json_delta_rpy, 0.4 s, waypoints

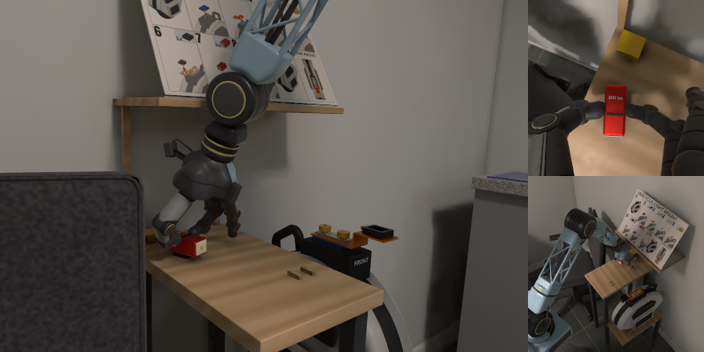R 845 84 831, 41 4 -91, 11 -99 1, 28, tips 0 -28 157, 30 114 165, 0 23 159, -30 114 165. Base. Camera 307 559 1059, 60 -79 -15, -79 -61 3

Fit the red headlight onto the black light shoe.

{"arm": {"position": {"x": 0.1, "y": 0.1, "z": 8.8}, "grip": 0.08, "thumb": {"thumb_x": 0.0, "thumb_y": 14.3, "thumb_z": -5.9}, "index": {"index_x": 0.0, "index_y": -13.1, "index_z": 8.4}, "middle": {"middle_x": 0.0, "middle_y": -22.4, "middle_z": -10.9}, "ring": {"ring_x": 0.0, "ring_y": -13.1, "ring_z": 8.4}}}
